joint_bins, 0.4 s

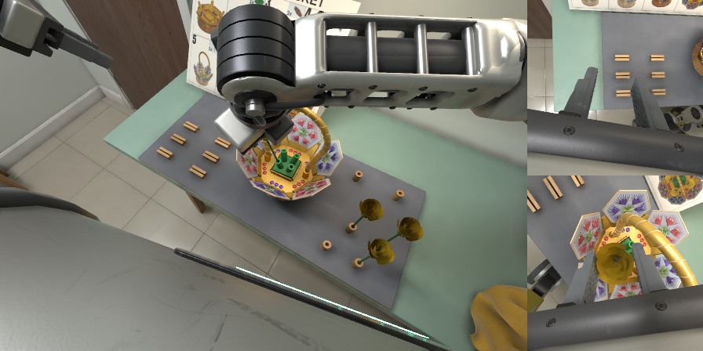R joints 84 -2 -89 108 -120 94 46, 352 109 194, 41 12 -91, 82 -49 30, 39. L joints 121 109 -108 121 -85 70 -12, 370 415 257, 52 -24 -82, -42 -91 0, 40. Torso joints 428. Base. Head 19 60. Camera 103 22 503, 47 16 -87, 32 -95 0

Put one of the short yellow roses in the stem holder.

125 130 124 128 124 125 128 67 128 128 128 128 128 128 128 93 128 128 128 128 128 128
